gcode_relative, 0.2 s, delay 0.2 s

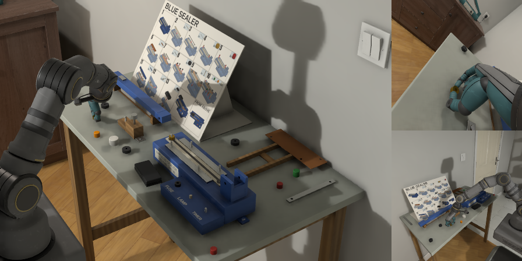R 429 379 6, 0 0 -100, 22 98 0, 6, tips 14 25 90, 15 50 92, 6 37 56. Base. Camera -208 -1176 1018, 45 71 -54, 84 -54 0

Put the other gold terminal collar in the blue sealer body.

G91 G1 X6.8 Y-35.5 Z25.9 A0.0 B-0.1 C-6.0 S1.9
